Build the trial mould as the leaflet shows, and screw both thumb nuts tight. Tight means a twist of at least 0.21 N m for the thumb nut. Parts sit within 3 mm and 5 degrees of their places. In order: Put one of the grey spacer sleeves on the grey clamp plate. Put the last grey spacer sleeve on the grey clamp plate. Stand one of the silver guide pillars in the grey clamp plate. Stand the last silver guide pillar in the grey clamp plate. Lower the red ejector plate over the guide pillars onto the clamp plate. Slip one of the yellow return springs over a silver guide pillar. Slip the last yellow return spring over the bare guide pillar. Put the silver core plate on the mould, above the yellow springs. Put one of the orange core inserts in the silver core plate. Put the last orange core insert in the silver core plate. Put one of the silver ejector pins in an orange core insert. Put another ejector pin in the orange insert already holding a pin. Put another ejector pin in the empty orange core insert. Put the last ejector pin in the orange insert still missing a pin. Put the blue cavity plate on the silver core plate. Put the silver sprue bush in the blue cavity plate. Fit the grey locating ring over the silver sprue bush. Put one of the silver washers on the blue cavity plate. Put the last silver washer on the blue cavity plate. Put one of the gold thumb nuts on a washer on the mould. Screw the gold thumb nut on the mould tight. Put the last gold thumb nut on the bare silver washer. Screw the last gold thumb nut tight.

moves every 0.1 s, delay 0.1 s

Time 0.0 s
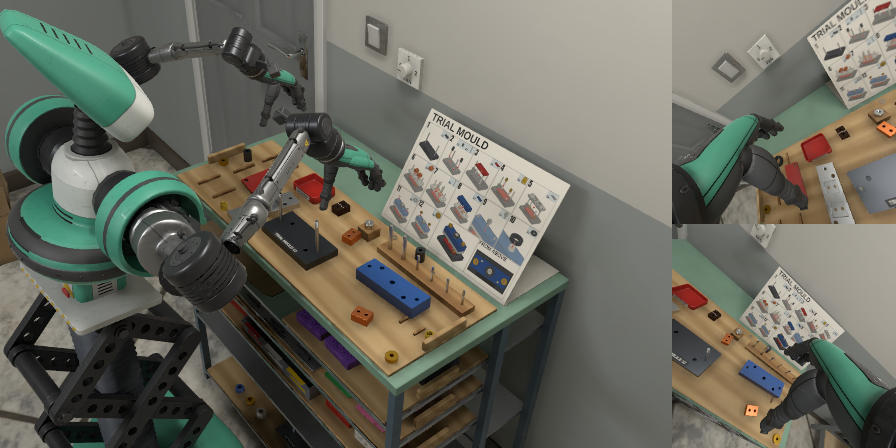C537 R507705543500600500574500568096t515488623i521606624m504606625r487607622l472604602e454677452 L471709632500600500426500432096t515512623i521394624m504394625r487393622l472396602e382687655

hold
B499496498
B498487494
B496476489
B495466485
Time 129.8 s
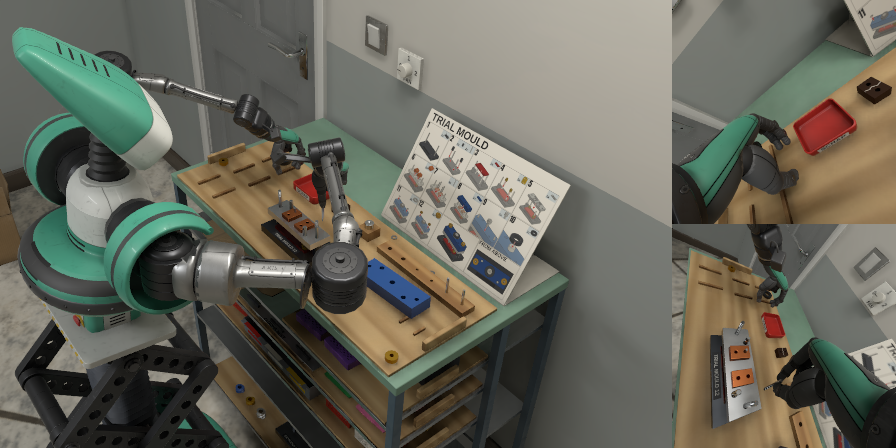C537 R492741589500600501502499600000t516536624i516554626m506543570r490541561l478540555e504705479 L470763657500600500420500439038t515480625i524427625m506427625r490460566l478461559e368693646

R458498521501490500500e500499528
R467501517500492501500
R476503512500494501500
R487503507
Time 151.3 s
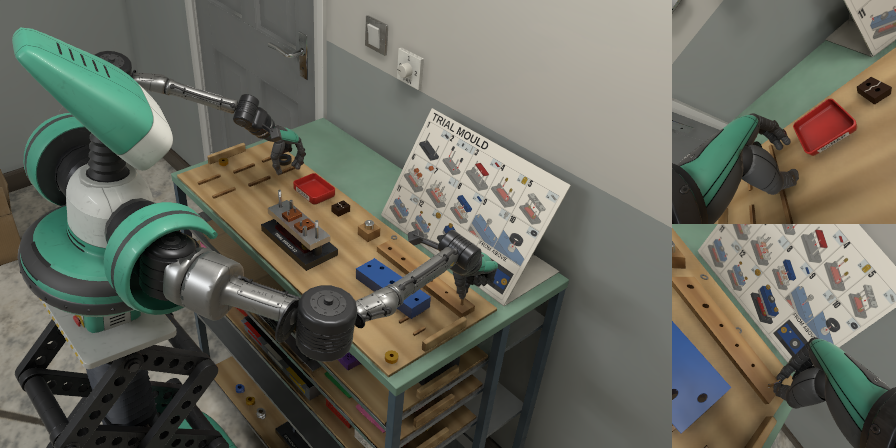C537 R571764537501600501553499585000t515536624i516553626m507544572r490541564l479539558e498710458 L470763657500600500420500439038t515480625i524427625m506427625r490460566l478461559e368693646

R500496500
R500491500
R497483501500499500500
R492475504500498500500
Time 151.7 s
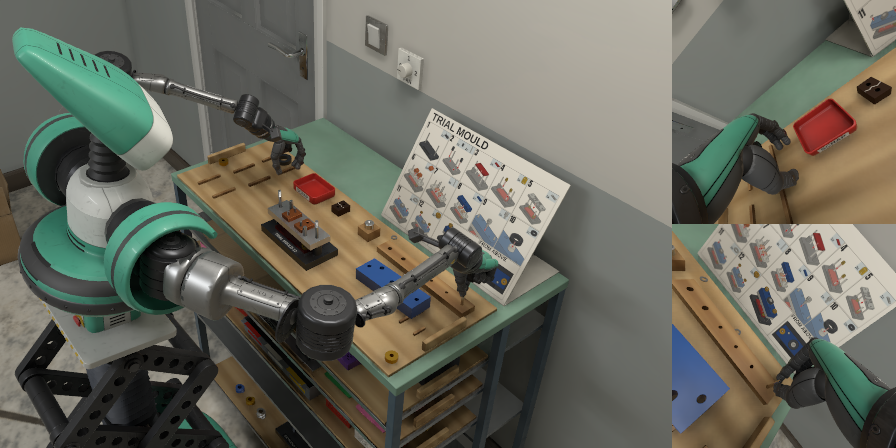C537 R571762537501600501553498585000t515536624i517554626m507544570r490541562l478539556e498709458 L470763657500600500420500439038t515480625i524427625m506427625r490460566l478461559e368693646

R482474511500495500500
R468481520500491500500
R456488527500489500500
R452490530500488500500e499495497
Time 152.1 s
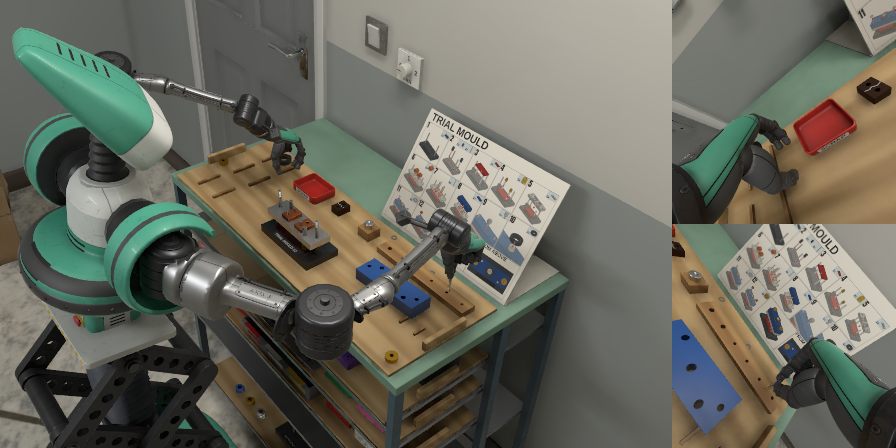C537 R562753543501600501545498589000t515536624i517554626m507543570r490541562l478539556e497707456 L470763657500600500420500439038t515480625i524427625m506427625r490460566l478461559e368693646

R451491530500487500500
R451491530500487501500
R451492530500487501500
R451492530500487501500
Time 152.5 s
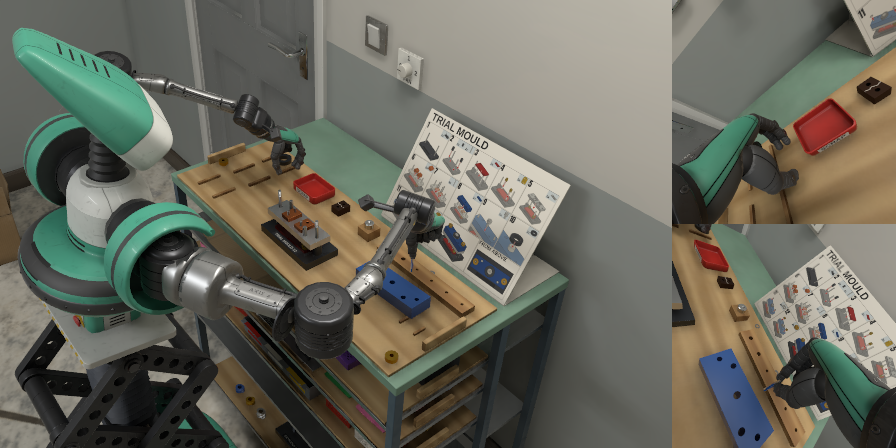C537 R542750555501600502529498596000t515536624i517554626m507543570r490541562l478539556e497706455 L470763657500600500420500439038t515480625i524427625m506427625r490460566l478461559e368693646

R451492530500487500500
R451491530500487500500e506496515
R451491530500487501500e507495519
R451491530500487501500e507496521
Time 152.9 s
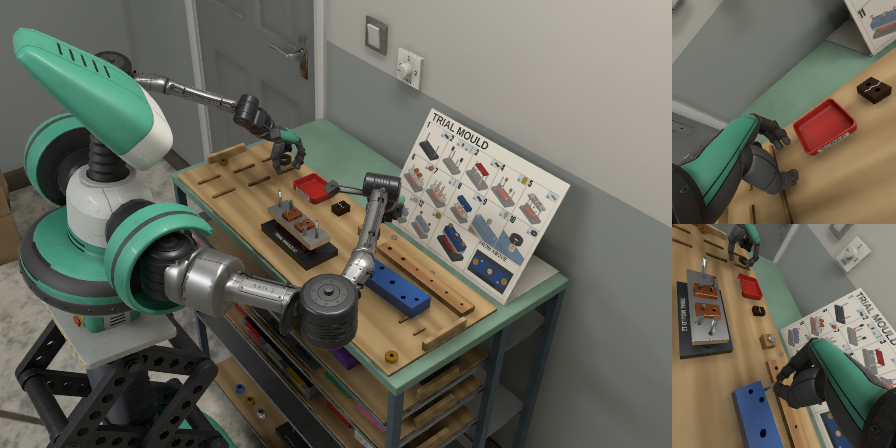C537 R522746567501600501511498599000t515536624i517554626m507543570r490541562l478539556e499705460 L470763657500600500420500439038t515480625i524427625m506427625r490460566l478461559e368693646

R451492530500487501500
R451491530500487500500
R452492530500487500500
R454493528500488500500
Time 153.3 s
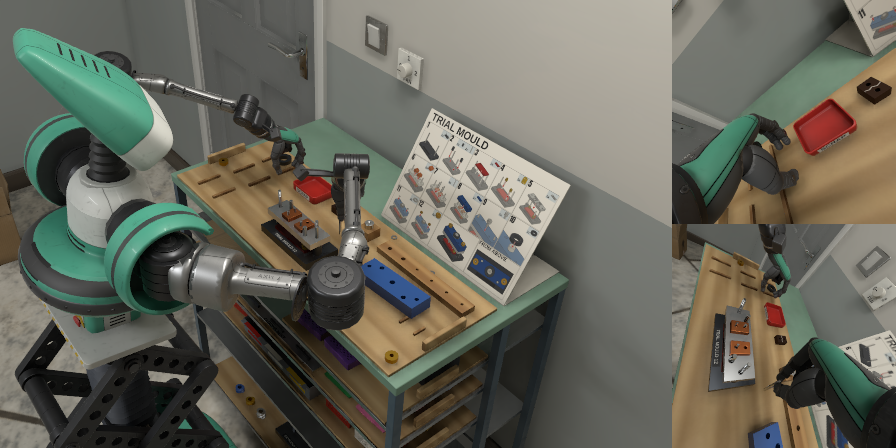C537 R502743580501600501493499600000t515536624i517554626m507543570r490541562l478539556e502704470 L470763657500600500420500439038t515480625i524427625m506427625r490460566l478461559e368693646

R460496524501490501500e503497527
R469499519501492501500
R479501512501495500500
R488502507500497500500
